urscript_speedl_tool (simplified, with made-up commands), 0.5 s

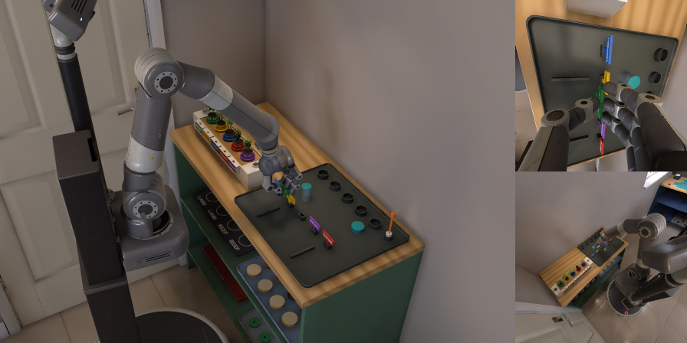R 88 1187 1404, 26 95 15, 83 -30 47, 2, tips 0 -14 176, 30 12 178, 0 12 178, -30 10 178. Base. Camera 1309, 0 62 78, 100 0 0

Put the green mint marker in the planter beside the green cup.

speedl(in_tool([0.198, -0.094, -0.083, -0.14, 0.00, 0.01]), a=5)
rq_move(255)
set_thumb([0.000, 0.000, 0.000])
set_index([0.000, 0.000, 0.000])
set_middle([0.000, 0.000, 0.000])
set_ring([0.000, 0.000, 0.000])
set_base([0.000, 0.000, 0.000])
